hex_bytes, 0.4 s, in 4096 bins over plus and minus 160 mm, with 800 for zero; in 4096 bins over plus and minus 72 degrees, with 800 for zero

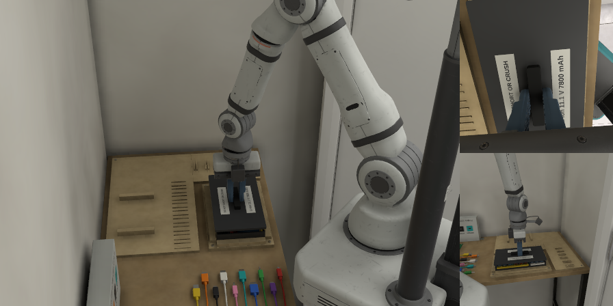R 19 1045 1335, 0 100 0, 100 0 10, 15. Base. Camera 1102, 0 56 83, 100 0 0

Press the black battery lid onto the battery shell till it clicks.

80081084F800800800FFF800800800
